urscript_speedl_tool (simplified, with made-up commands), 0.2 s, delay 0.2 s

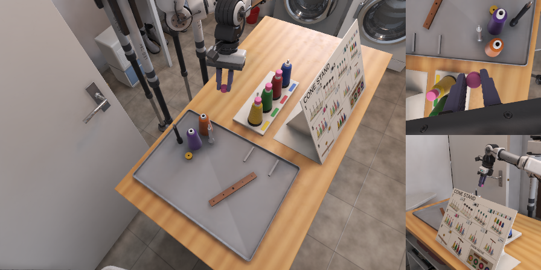R 6 595 524, -11 94 -33, -95 0 30, 22. Base. Camera 820, -9 86 50, 99 11 0

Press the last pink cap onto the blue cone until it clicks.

speedl(in_tool([-0.164, -0.142, -0.078, 0.02, 0.00, -0.07]), a=5)
rq_move(255)
set_base([0.000, 0.000, 0.00])
